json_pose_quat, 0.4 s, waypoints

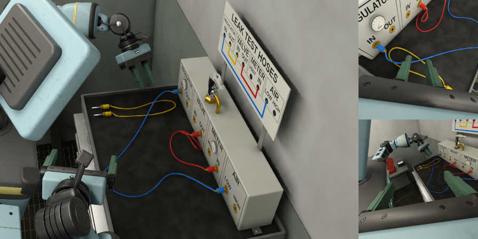R 269 -153 343, 28 91 -29, 95 -31 -5, 110. L 539 359 104, 30 -61 -73, -90 -43 -1, 31. Camera 203 -826 1072, 27 69 -67, 95 -29 9
{"right": {"position": [0.269, -0.153, 0.343], "rotation": [0.365, -0.658, -0.461, -0.470], "gripper": 0.110}, "left": {"position": [0.539, 0.359, 0.104], "rotation": [0.191, 0.785, -0.499, 0.313], "gripper": 0.031}}

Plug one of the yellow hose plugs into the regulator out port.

{"right": {"position": [0.269, -0.153, 0.344]}, "left": {"position": [0.511, 0.356, 0.102], "rotation": [0.249, 0.659, -0.659, 0.262]}}
